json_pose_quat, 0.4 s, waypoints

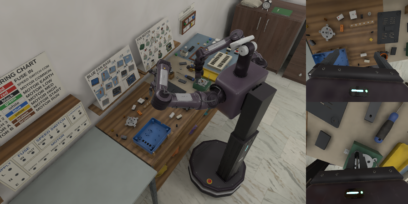R 494 -138 82, 0 0 -100, 71 -71 0, 12. L 462 312 283, 20 0 -98, 0 -100 0, 110. Base. Camera -448 941 1440, 55 -35 -76, -59 -80 -6
{"right": {"position": [0.494, -0.138, 0.082], "rotation": [0.000, -0.924, -0.383, 0.000], "gripper": 0.012}, "left": {"position": [0.462, 0.312, 0.283], "rotation": [0.000, 0.995, 0.000, 0.103], "gripper": 0.110}, "base": [0.000, 0.000, 0.000]}

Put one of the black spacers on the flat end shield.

{"right": {"position": [0.494, -0.138, 0.077], "gripper": 0.000}}
